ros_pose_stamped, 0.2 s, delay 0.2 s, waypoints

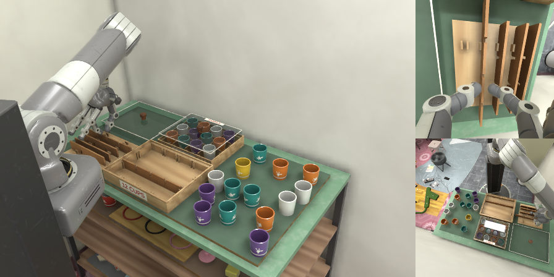R 661 191 90, -15 7 -99, -89 42 17, 11, tips 0 -18 176, 30 125 157, 0 16 178, -30 125 157. Base. Camera -530 -535 835, 83 21 -52, 22 -98 -5
pose: {position: {x: 0.6614, y: 0.1909, z: 0.0902}, orientation: {x: 0.534, y: -0.842, z: -0.069, w: 0.045}}
gripper: {position: 0.0111}
thumb: {thumb_x: 0.0000, thumb_y: -0.0184, thumb_z: 0.1755}
index: {index_x: 0.0303, index_y: 0.1246, index_z: 0.1570}
middle: {middle_x: 0.0000, middle_y: 0.0160, middle_z: 0.1776}
ring: {ring_x: -0.0303, ring_y: 0.1245, ring_z: 0.1571}
base: {forward: 0.0000, left: 0.0000, turn_left: 0.000}

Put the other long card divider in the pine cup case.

pose: {position: {x: 0.6617, y: 0.1905, z: 0.0635}, orientation: {x: 0.531, y: -0.843, z: -0.070, w: 0.045}}
gripper: {position: 0.0108}
thumb: {thumb_x: 0.0000, thumb_y: -0.0181, thumb_z: 0.1755}
index: {index_x: 0.0303, index_y: 0.1243, index_z: 0.1579}
middle: {middle_x: 0.0000, middle_y: 0.0158, middle_z: 0.1776}
ring: {ring_x: -0.0303, ring_y: 0.1242, ring_z: 0.1580}
